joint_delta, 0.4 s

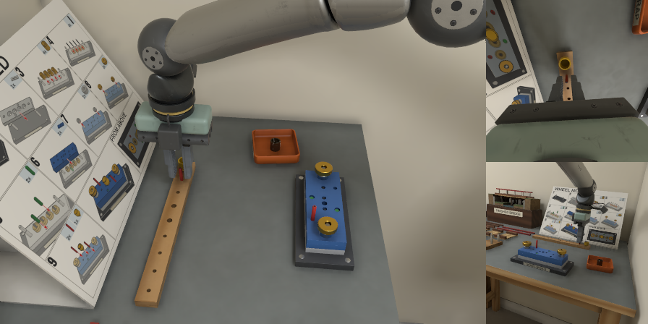R joints 22 65 6 50 -6 65 73, 704 -233 38, 0 0 -100, -100 0 0, 16. Torso joints 556. Base. Camera 546 321 532, 7 -76 -64, -100 -9 0

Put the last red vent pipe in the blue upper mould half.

R500500500501500500500484 B500500500
